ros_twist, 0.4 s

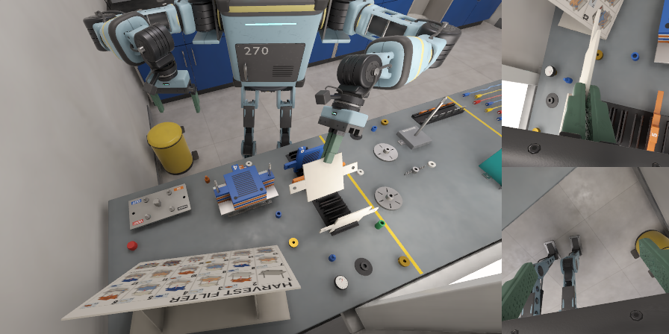R 419 -290 240, 0 0 -100, 0 -100 0, 110. L 628 147 263, 61 -24 -76, -78 -34 -52, 3. Base. Camera 985 -10 726, -57 -6 -82, -5 100 -4

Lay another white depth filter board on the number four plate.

right_twist: {linear: {x: 0.000, y: 0.000, z: 0.000}, angular: {x: 0.00, y: 0.00, z: 0.00}}
right_gripper: {position: 0.110}
left_twist: {linear: {x: -0.061, y: -0.127, z: -0.018}, angular: {x: 0.27, y: -0.65, z: 0.00}}
left_gripper: {position: 0.000}
cmd_vel: {linear: {x: 0.000, y: 0.000}, angular: {z: 0.000}}
